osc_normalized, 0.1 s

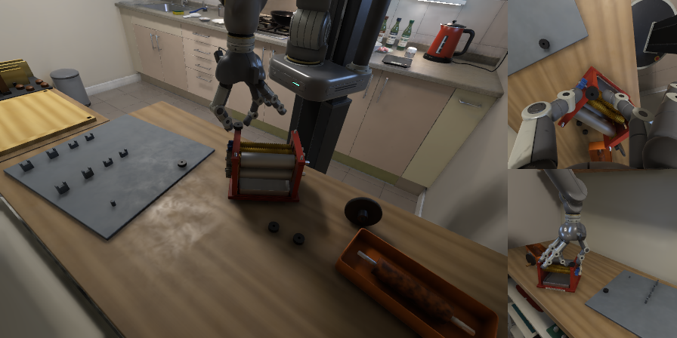R 452 194 164, 0 0 -100, -100 -3 0, 35, tips 0 -30 175, 30 125 157, 0 28 178, -30 125 156. Base. Camera 745 682 480, -45 -62 -65, -84 54 7

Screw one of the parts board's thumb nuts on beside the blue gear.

[0.000, 0.000, 0.000, 0.000, 0.000, 0.000, 0.76, 0.000, 0.050, 0.000, 0.000, 0.000, 0.000, 0.000, -0.044, 0.000, 0.000, 0.000, 0.000, 0.000, 0.000, 0.000]
